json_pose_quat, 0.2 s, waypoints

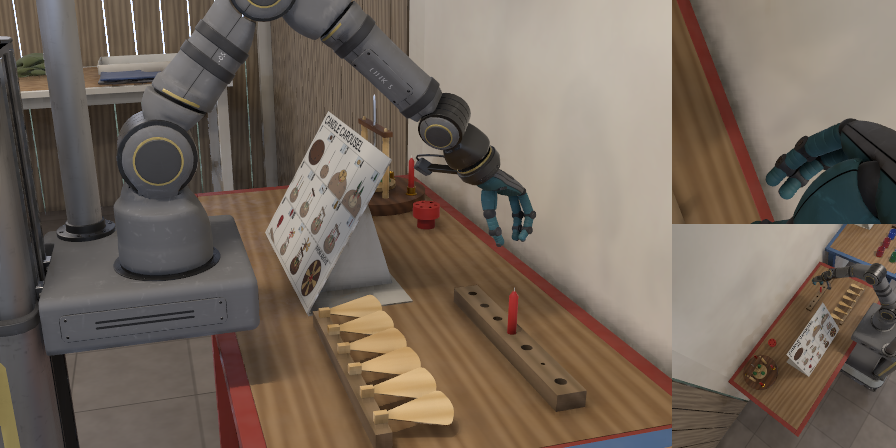R 571 -38 173, 7 -23 -97, 95 31 0, 26, tips 13 20 105, 20 59 105, 6 59 105. Base. Camera 58 -1054 594, 22 92 -34, 97 -24 -2
{"arm": {"position": [0.571, -0.038, 0.173], "rotation": [0.100, 0.583, 0.803, -0.073], "gripper": 0.026, "thumb": [0.013, 0.020, 0.105], "index": [0.020, 0.059, 0.105], "middle": [0.006, 0.059, 0.105]}, "base": [0.000, 0.000, 0.000]}

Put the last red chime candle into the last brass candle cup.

{"arm": {"position": [0.559, -0.068, 0.148], "rotation": [0.111, 0.636, 0.758, -0.094], "gripper": 0.027}}
